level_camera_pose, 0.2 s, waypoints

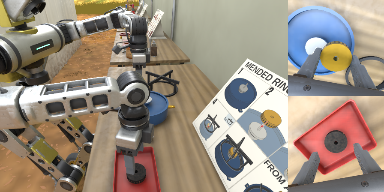R -25 381 317, 0 100 0, 28 0 96, 66. L -24 316 661, -1 100 0, -9 0 100, 55. Base. Camera 458, 0 51 86, 100 1 0
R494595329500600500528500596066 L494579415499600500491500600055 B500500500

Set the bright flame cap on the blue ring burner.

L499579407500600500491500600045
